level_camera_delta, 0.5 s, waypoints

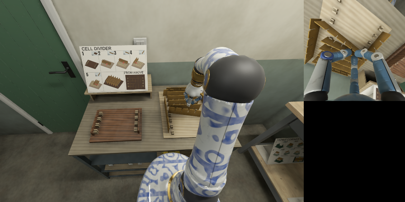R 222 547 465, 0 100 0, -100 0 -4, 8, tips 0 -17 144, 8 5 143, -8 5 143. Base. Head -3 49. Camera 741, 0 75 66, 100 0 0

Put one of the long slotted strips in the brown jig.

R403518434500501500513t500498502i508505503m492505503
